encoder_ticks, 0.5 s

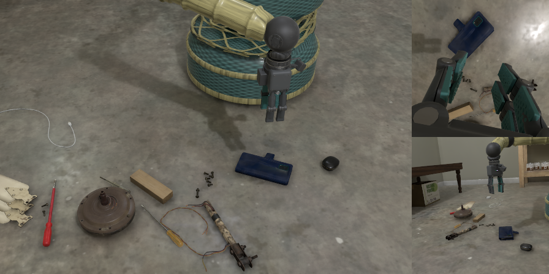R joints 93 -11 80 87 94 78 -36, 546 389 293, 0 1 -100, 72 69 1, 49. Torso joints 42. Camera 1393 781 1002, -60 -44 -66, -59 80 0
3112,1922,2953,3041,3117,2940,1638,49,42

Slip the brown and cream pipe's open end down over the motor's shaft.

3077,1925,2917,2930,3104,2909,1769,49,42
